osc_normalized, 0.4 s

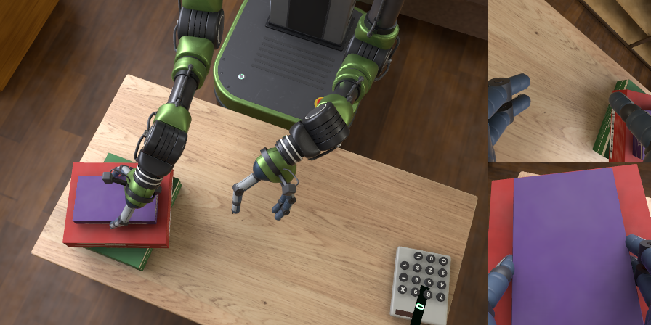R 718 -215 553, 20 -56 -80, -94 -34 0, 104, tips 0 -60 146, 12 61 147, -12 61 148. L 645 107 640, 63 -8 -77, 37 -84 40, 79, tips 0 49 145, 12 -47 147, -12 -47 147. Camera 952 213 1760, -33 -14 -93, -37 93 -1

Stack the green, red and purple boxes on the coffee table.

[-0.004, -0.002, -0.005, 0.011, -0.002, 0.002, -0.81, 0.000, -0.227, -0.002, 0.000, 0.216, -0.004, 0.000, 0.197, -0.010, 0.000, 0.000, 0.000, 0.000, 0.000, 0.000, -0.25, 0.000, 0.000, 0.000, 0.000, 0.000, 0.000, 0.000, 0.000, 0.000]
